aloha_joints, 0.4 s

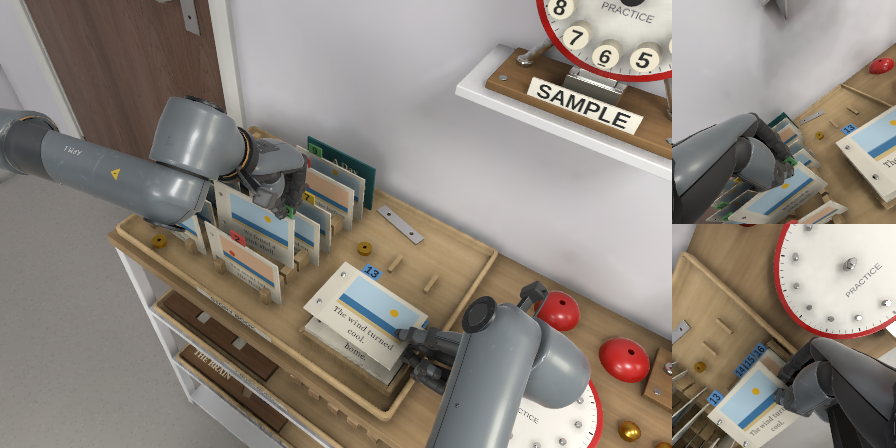R joints 28 37 -17 82 77 -89 100, 591 -186 77, -12 95 -29, 12 -28 -95, 2, tips 17 38 123, 24 57 125, 6 55 125, -14 43 56. L joints 53 40 -59 114 29 -92 80, 580 41 191, 3 1 -100, -99 -12 -3, 0, tips 17 -40 123, 24 -53 124, 6 -52 124, -13 -41 60. Torso joints 639. Base. Camera 252 -340 727, 50 43 -75, 67 -74 2
[0.930, 0.701, -1.030, 1.982, 0.501, -1.604, 1.389, 0.00, 0.017, -0.040, 0.123, 0.024, -0.053, 0.124, 0.006, -0.052, 0.124, -0.013, -0.041, 0.060, 0.486, 0.640, -0.288, 1.434, 1.350, -1.561, 1.738, 0.02, 0.017, 0.038, 0.123, 0.024, 0.057, 0.125, 0.006, 0.055, 0.125, -0.014, 0.043, 0.056, 0.639, 0.000, 0.000, 0.000]

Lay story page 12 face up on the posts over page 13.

[1.183, 0.524, -0.875, 1.600, 0.911, -1.752, 1.197, 0.00, 0.021, -0.069, 0.108, 0.023, -0.037, 0.117, 0.006, -0.038, 0.115, -0.013, -0.042, 0.057, 0.483, 0.669, -0.356, 1.518, 1.232, -1.555, 1.816, 0.15, 0.016, 0.031, 0.123, 0.025, 0.062, 0.124, 0.006, 0.062, 0.124, -0.013, 0.041, 0.062, 0.638, 0.000, 0.000, 0.000]
